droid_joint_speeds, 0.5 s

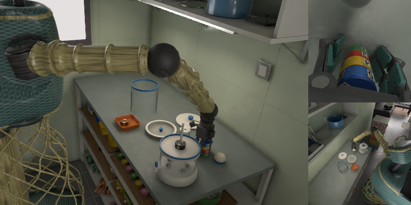R joints 103 34 34 81 -66 -46 -82, 831 -341 24, 0 0 -100, 91 40 0, 66. Torso joints 779. Base. Camera 162 -1319 884, 32 82 -47, 94 -33 7

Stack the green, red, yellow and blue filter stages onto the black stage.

[0.00, 0.00, 0.00, -0.01, 0.01, 0.00, -0.01, 0.68, 0.000, 0.000, 0.000, 0.000]
